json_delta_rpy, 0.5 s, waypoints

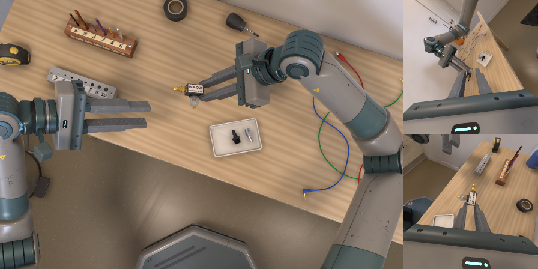R 583 -304 962, 23 60 -77, 91 -42 -5, 21. L 576 -152 1048, -29 -85 -44, -51 53 -68, 30. Camera 385 -187 1836, 13 -7 -99, -44 -90 1

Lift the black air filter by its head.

{"right": {"position": {"x": -37.8, "y": 23.7, "z": 21.2}, "rotation": {"roll": 8.9, "pitch": -2.6, "yaw": 2.0}, "grip": 0.00}, "left": {"position": {"x": 11.0, "y": -35.7, "z": -18.8}, "rotation": {"roll": -0.3, "pitch": -5.5, "yaw": -8.1}}}
